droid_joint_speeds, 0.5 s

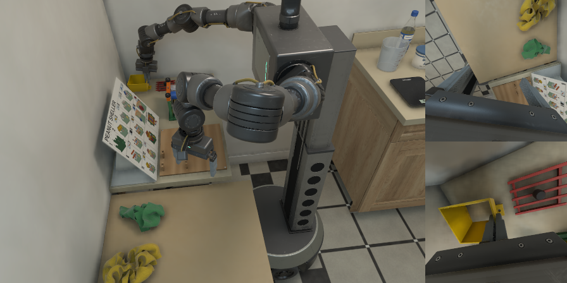R joints 82 37 -126 36 -48 25 19, 643 -557 54, 16 -1 -99, -98 10 -16, 2. L joints 137 49 -130 132 -69 20 -136, 401 340 313, 0 0 -100, 84 -54 0, 110. Torso joints 845. Base. Camera 371 1001 1059, -3 -71 -70, -99 10 -6

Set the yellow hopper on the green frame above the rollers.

[0.53, 0.25, 0.18, 0.82, -0.46, -0.38, 0.18, 1.00, 0.00, 0.00, 0.00, -0.01, 0.00, 0.00, 0.00, 0.00, 0.000, 0.000, 0.000, 0.000]
